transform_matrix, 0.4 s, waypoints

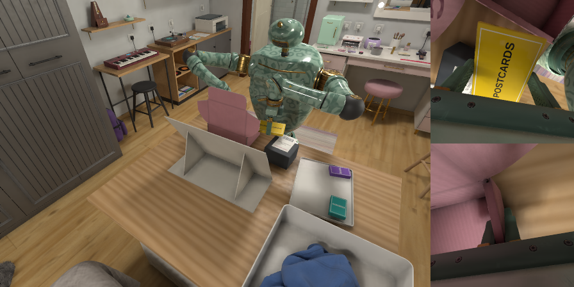R 477 -211 21, 43 0 -90, 1 -100 0, 9. L 428 90 116, -1 1 -100, -97 -24 1, 90. Base. Camera 1296 396 727, -63 -46 -62, -57 82 -2
right matrix: 0.902 0.008 0.432 0.477 0.007 -1.000 0.004 -0.211 0.432 -0.001 -0.902 0.021; gripper: 0.009
left matrix: 0.244 -0.970 -0.009 0.428 -0.970 -0.244 0.008 0.090 -0.010 0.007 -1.000 0.116; gripper: 0.090
base: 0.000 0.000 0.000

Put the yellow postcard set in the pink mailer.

right matrix: 0.897 0.005 0.442 0.478 0.004 -1.000 0.005 -0.211 0.442 -0.003 -0.897 0.015; gripper: 0.008
left matrix: 0.002 -1.000 -0.001 0.437 -1.000 -0.002 0.000 -0.070 0.000 0.001 -1.000 0.098; gripper: 0.087
